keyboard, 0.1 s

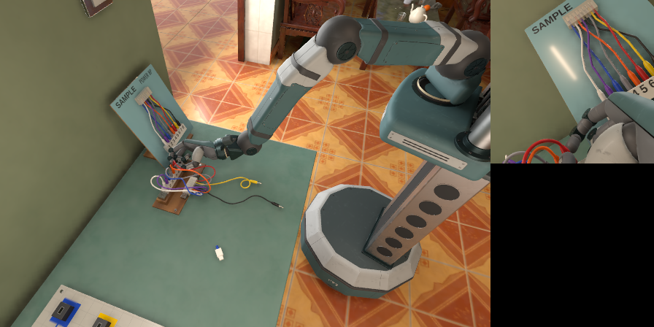R -204 645 500, -67 24 -70, -72 -2 69, 0, tips 20 36 107, 20 54 109, 6 45 63. Base. Camera 704, 1 78 62, 100 -1 0

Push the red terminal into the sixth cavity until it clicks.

> f1 i3 l2
